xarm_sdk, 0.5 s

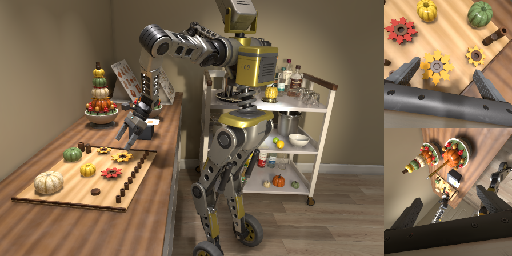R 557 -97 395, -12 75 -65, -26 -65 -71, 110. L 179 549 76, 15 57 -81, 97 -25 0, 108. Base. Camera -742 1089 520, 66 -67 -34, -71 -71 4
right.set_servo_cartesian([557.2, -97.1, 395.2, -132.4, 16.1, -5.0])
right.set_gripper_position(850)
left.set_servo_cartesian([179.0, 549.1, 76.2, 179.8, -36.1, 75.9])
left.set_gripper_position(836)
base.move(0.0, 0.0, 0.0)

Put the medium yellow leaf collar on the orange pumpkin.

right.set_servo_cartesian([557.3, -97.0, 395.0, -132.4, 16.1, -5.0])
left.set_servo_cartesian([157.0, 562.0, 65.0, 179.9, -36.2, 84.1])
base.move(-0.3, 0.0, 0.0)
